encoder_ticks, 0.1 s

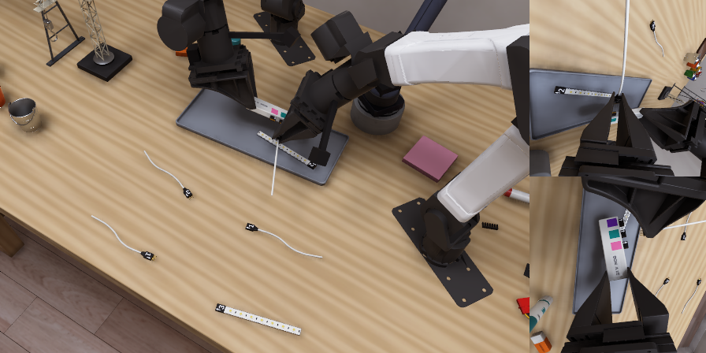R joints 35 1 115 55 72 64, 244 -62 92, -5 33 -94, 47 84 27, 31. L joints 75 -11 136 22 110 -64, 231 28 77, 46 -41 -79, 57 -55 61, 11. Camera 505 520 741, -26 -52 -81, -91 42 2
2447,2059,3353,2678,2873,2775,31,2901,1920,3598,2300,3297,1317,11

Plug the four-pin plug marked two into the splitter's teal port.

2449,2061,3349,2668,2870,2781,21,2901,1920,3598,2298,3291,1318,1
